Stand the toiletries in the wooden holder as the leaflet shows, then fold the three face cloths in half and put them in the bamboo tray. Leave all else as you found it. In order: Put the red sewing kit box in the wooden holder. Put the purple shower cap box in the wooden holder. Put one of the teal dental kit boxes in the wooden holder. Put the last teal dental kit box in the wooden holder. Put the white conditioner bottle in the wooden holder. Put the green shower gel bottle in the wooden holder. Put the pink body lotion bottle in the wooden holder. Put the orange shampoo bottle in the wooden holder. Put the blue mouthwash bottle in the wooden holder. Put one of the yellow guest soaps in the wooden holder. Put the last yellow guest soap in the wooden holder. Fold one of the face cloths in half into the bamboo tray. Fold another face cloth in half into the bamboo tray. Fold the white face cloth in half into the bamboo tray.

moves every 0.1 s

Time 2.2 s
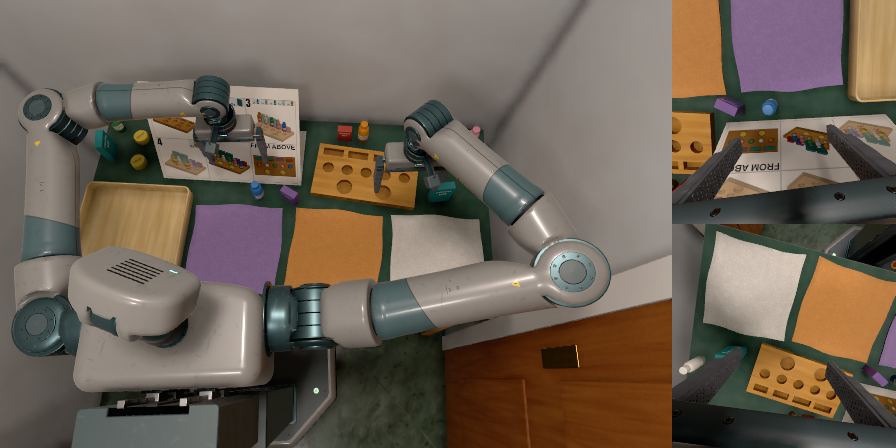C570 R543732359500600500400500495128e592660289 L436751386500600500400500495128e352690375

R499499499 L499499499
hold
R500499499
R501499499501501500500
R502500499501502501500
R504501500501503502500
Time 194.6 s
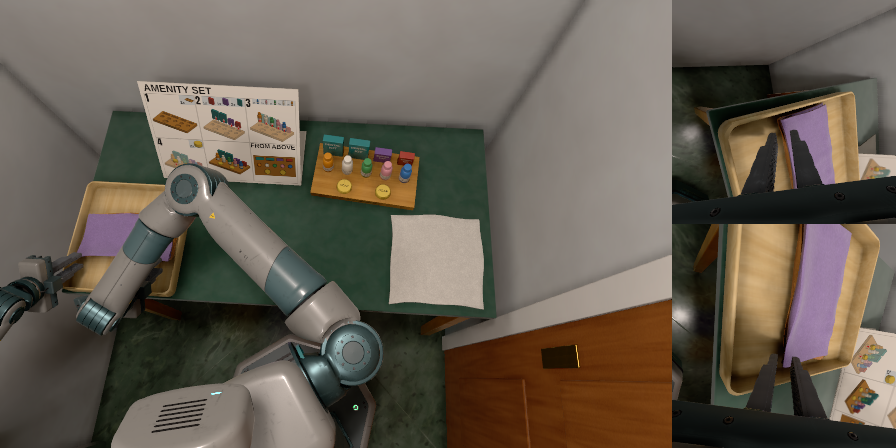C570 R381777319503581559503441581020e434692336 L327777321502580559503441580020e303718200

R501472494488500501500 L502472494488500501500
R503470497486500501500 L505470497486501501500
R507469498485500501500 L508469499484501501500
R514470500485501501500 L515469501484501501500
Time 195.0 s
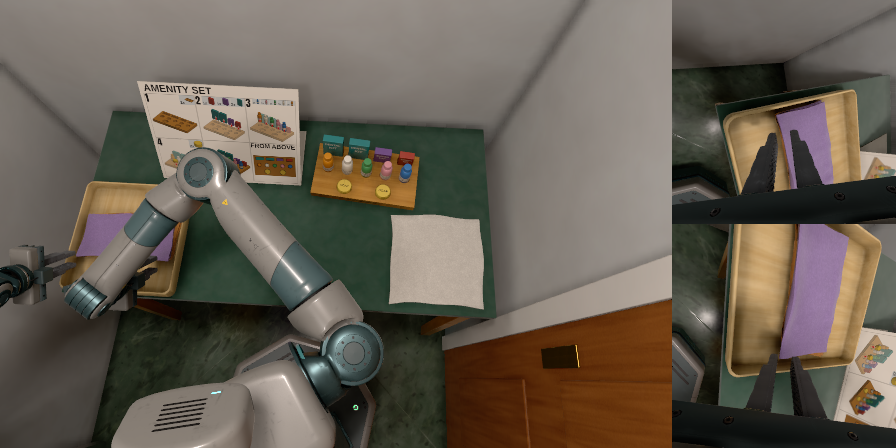C570 R382768318502589546504454589020e441687341 L328768321502588547504453588020e302712207

R523472503485501501505 L523471504485500501505
R533476507486501501500 L534475508485500501500
R542478509486501501505 L543478511486501501505e511479558
R549480511486501501500 L550480513485501501500e516479565
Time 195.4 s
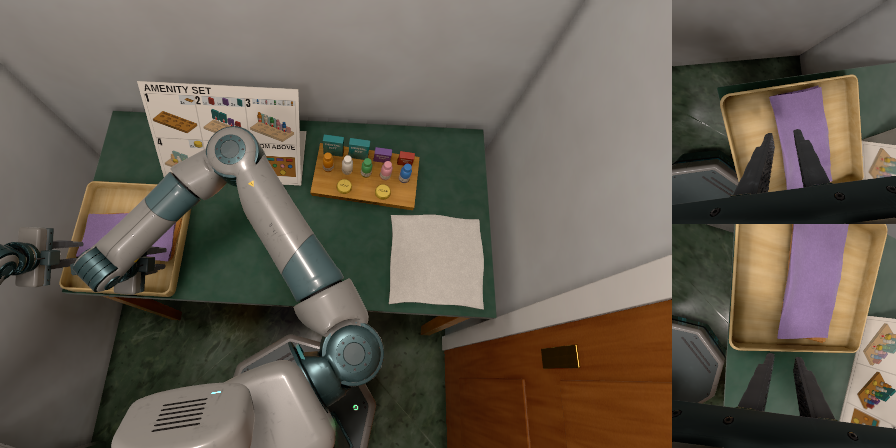C570 R392760320501595532505468595030e454684351 L338761323501595532505468595030e304706222

R554480512486502501505 L554480514486501502505
R556480513486502501500 L556479515485501502500
R556480513485502501506e571498526 L556480515486502501506
R555481512486501500500 L554480515486502501500
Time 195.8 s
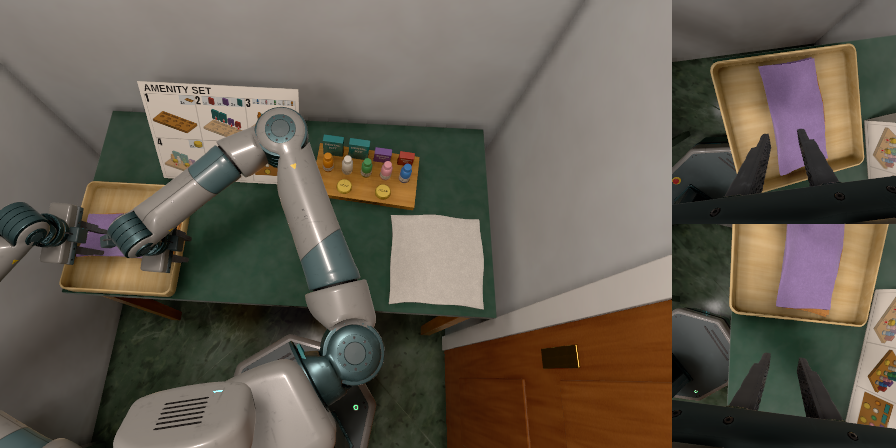C570 R409754325500599516507484598041e476683361 L355754328500599516507484598041e310700243

R551482511487501500505 L551481514487502501505
R545484509488501500500 L545484512488501501500
R537486508490501500500 L538486510490501501500
R529490506492501500500 L529490507493500500500
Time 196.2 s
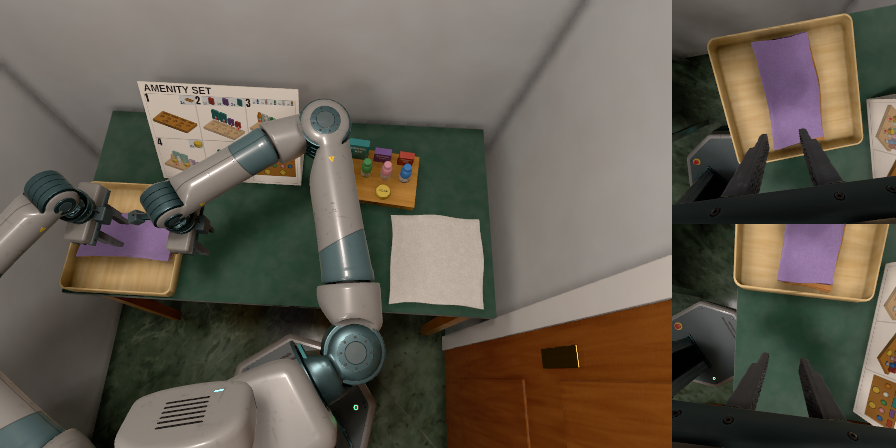C570 R423749328500600504508496600046e496683366 L369750333499600503508497600046e320694260

R520493504495501500500 L521492505495500500500
R512496502 L512495502
hold
hold
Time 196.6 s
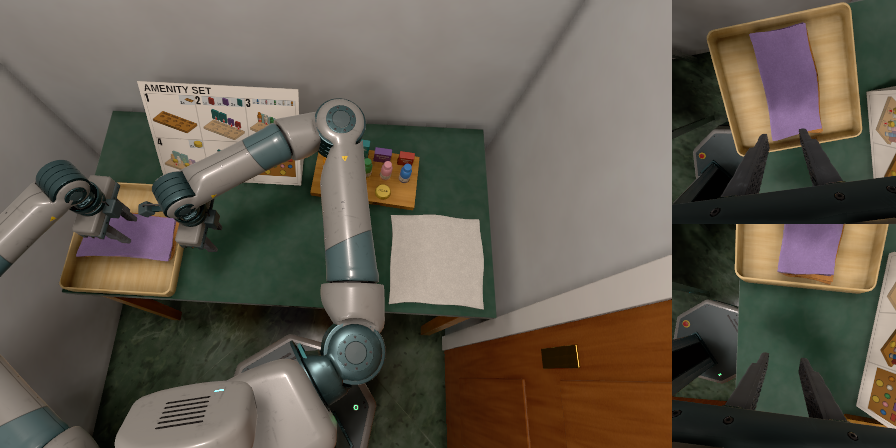C570 R427748329500600500509500600046e503684367 L373748334500600500508500600046e324693265

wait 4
R500499499 L500500499
R499499499 L499500499
hold
hold
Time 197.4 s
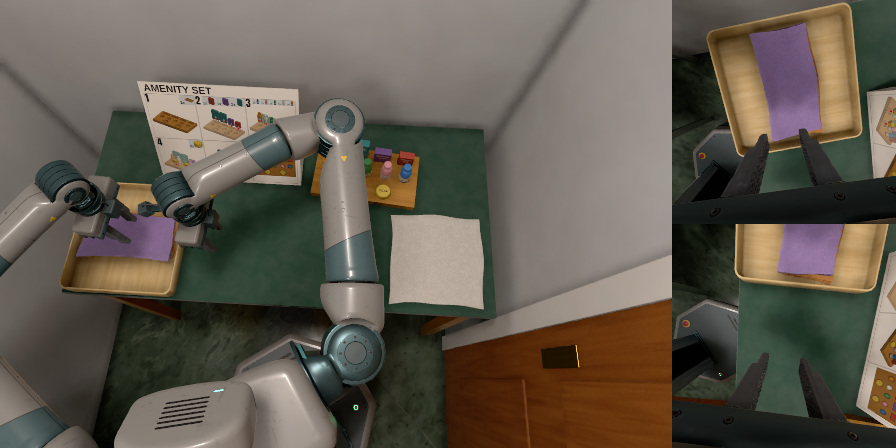C570 R427748329500600501509500600046e503684367 L373748334500600500508500600046e324693265

hold
hold
B501500498
B503501490
B506501477
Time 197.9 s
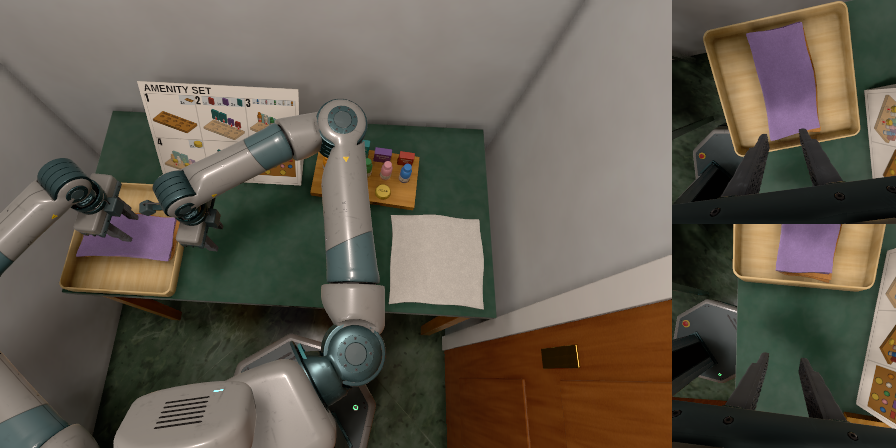C570 R428748330500600501511499599046e504684367 L374748336500600500510500599046e324693267

L501499500 B509501464
B512501453
B514502443
B516502434
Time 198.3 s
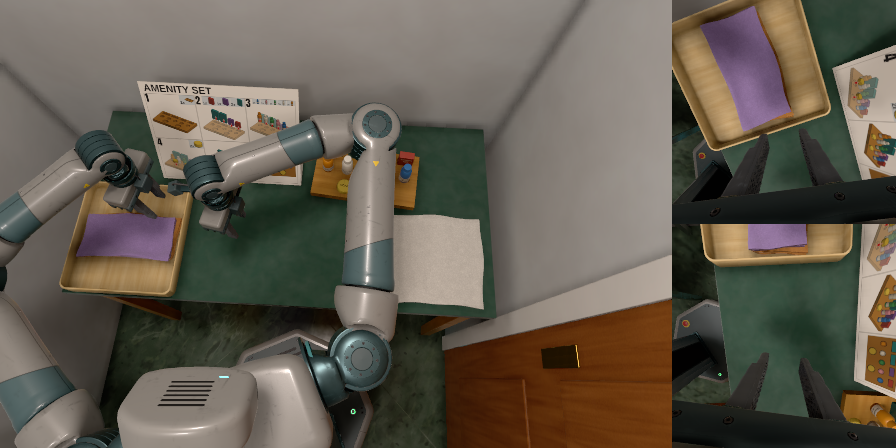C570 R442748340500600501525499597046e520684365 L390748353500600500525500597046e330693289

R501499498 B518503428
B519503424
B520502421
B520502420
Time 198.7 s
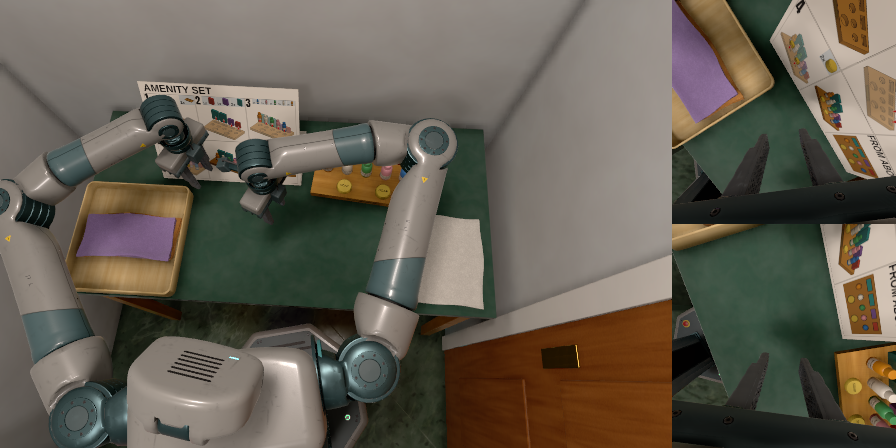C570 R466748349500600501546499589046e547684356 L418748374500600500546500589046e345693324

B520502422
B518502426
B517502432
B515502440
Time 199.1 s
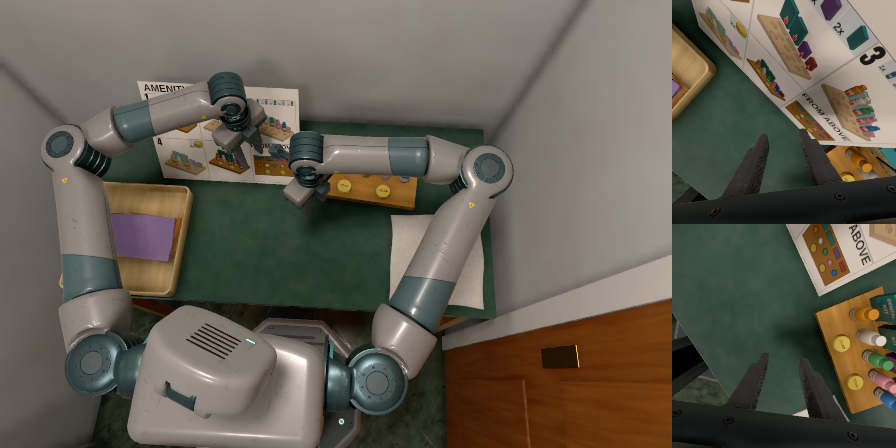C570 R490748352500600500564500577046e571684342 L448748387500600500563500577046e367693355

B513502450
B510501460
B507501472
B503501485
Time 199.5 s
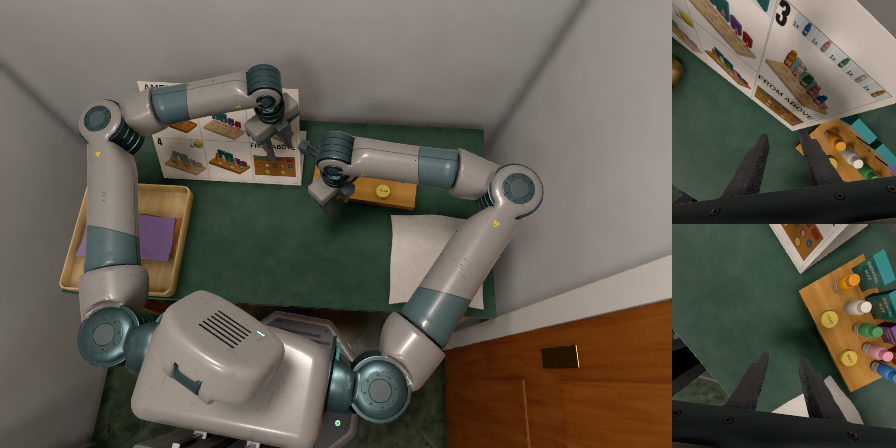C570 R502748353500600500571500570046e584684332 L464748391499600500571500570046e382693370

B501501493
B500503489
B501507478
B502510466
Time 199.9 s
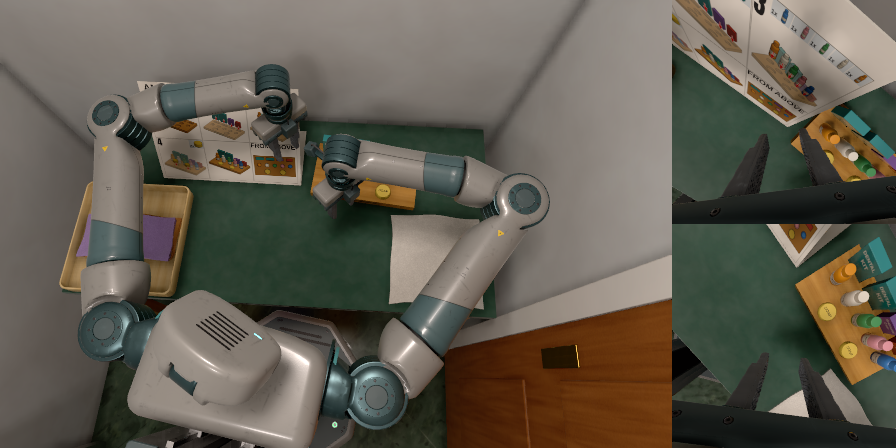C570 R505748351500600501575499566046e586684328 L469748391500600500574500567046e386693374

B502513455
B503516445
B503519436
B504520430
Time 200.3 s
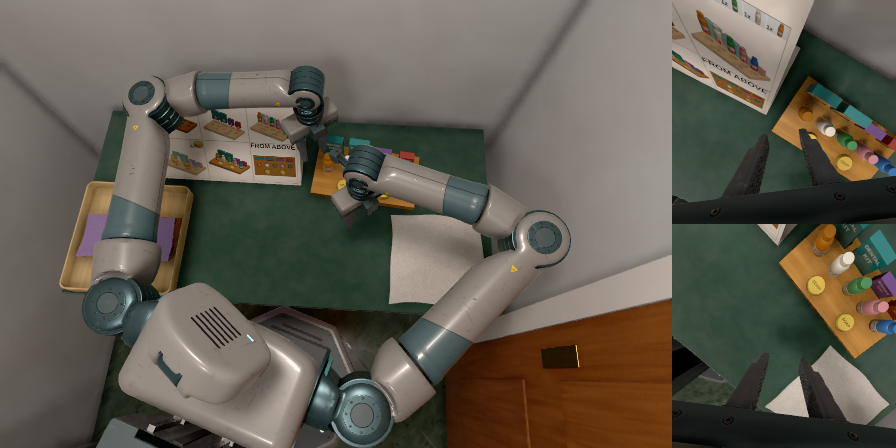C570 R517748344500600500585500553046e592684309 L488748390500600500585500553046e402693386

B504522425
B505523421
B505523419
B505522420
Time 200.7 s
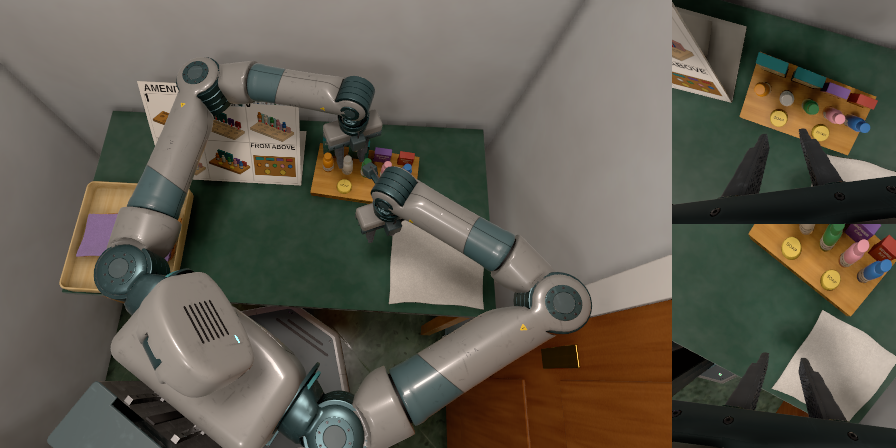C570 R531748332500600500595500532046e596684281 L514748384500600500595500532046e428693399

B504522423
B504521427
B503519434
B503517442
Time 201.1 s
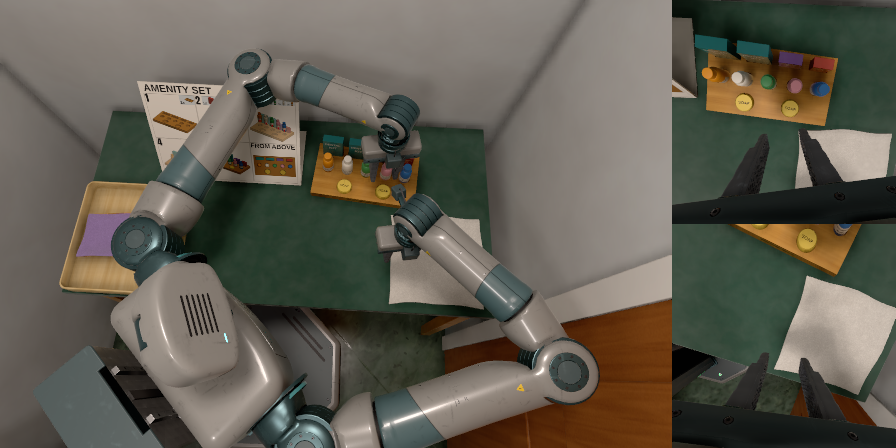C570 R541748319500600500599500512046e594684255 L534748373500600500599500512046e455693405

B502514451
B502511461
B501507473
B501504486
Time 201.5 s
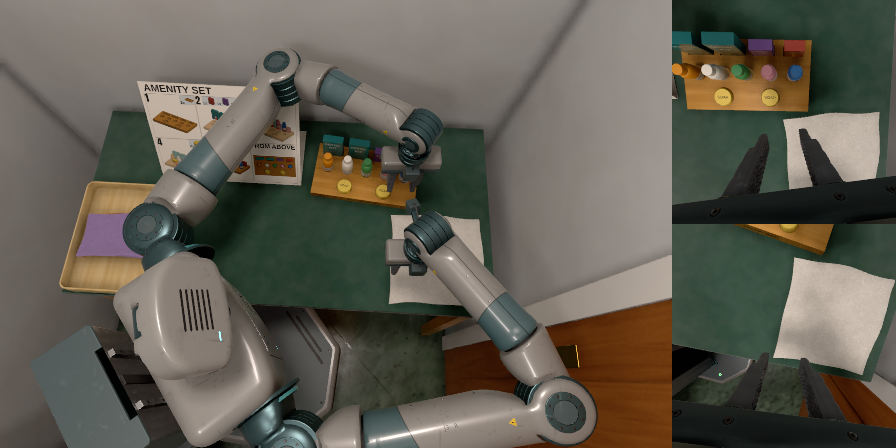C570 R544748311500600500600500502046e590684240 L544748365500600500600500502046e470693407

hold
hold
hold
hold
R502502498 L503502499
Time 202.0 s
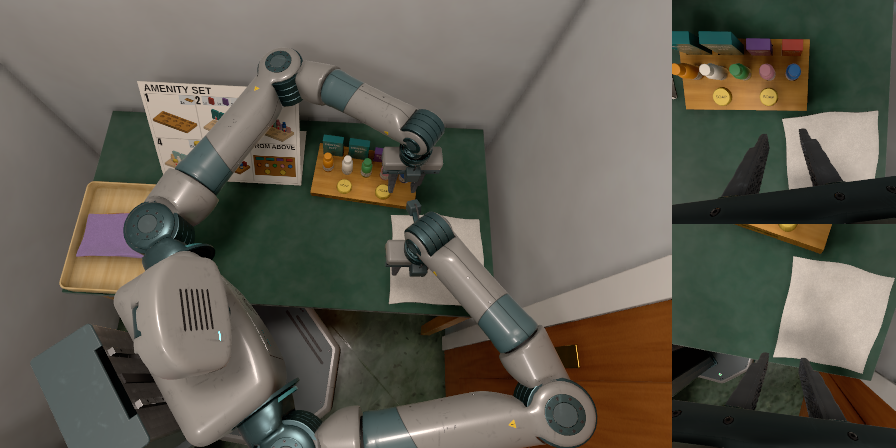C570 R544748311500600500600500501046e590684240 L544748365500600500600500502046e471693407

R506506497 L507506498
R512512496500501500500 L513512496500501500500
R518517494 L519516495
R524523493500502500500 L526522493500502500500
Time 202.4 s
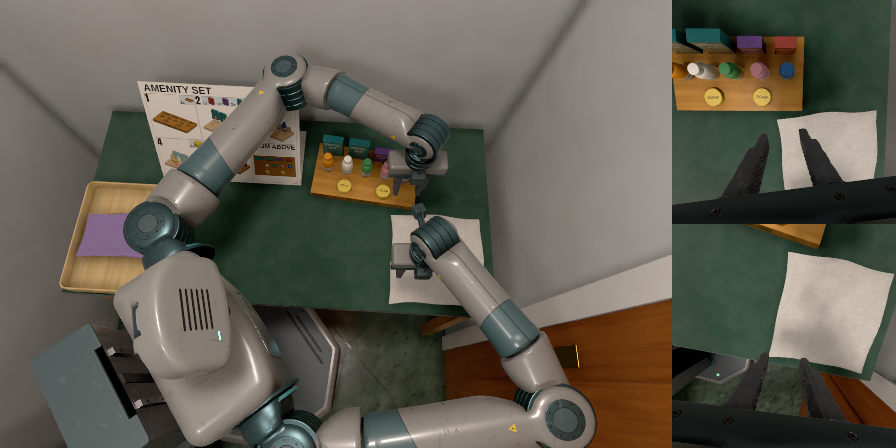C570 R549752310500600500600500501046e590686237 L548752365500600500600500501046e473695405

R528527491500502500500 L532527492500502499500
R532532490500502500500 L537532491500503499500
R535534489500502500500 L540534490
R537536489500502500500 L541536489500503500500
